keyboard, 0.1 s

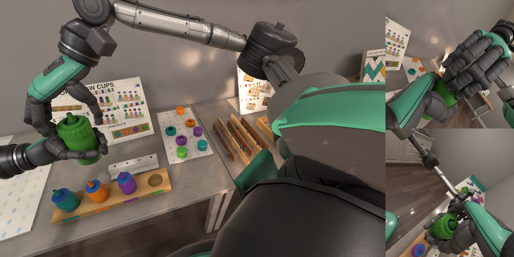R -243 223 243, -4 100 -3, -83 -5 -55, 67, tips 15 6 124, 22 87 126, 4 88 126, -13 88 122, -28 89 109. L -212 279 234, 97 9 -21, -21 -4 -98, 11, tips 16 -27 122, 21 -59 123, 4 -47 121, -12 -53 120, -27 -67 108. Base. Head -44 42. Camera 613, 1 68 73, 100 -1 0

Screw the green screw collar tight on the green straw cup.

R> w1 q11 L> a1 s2 e3 x11
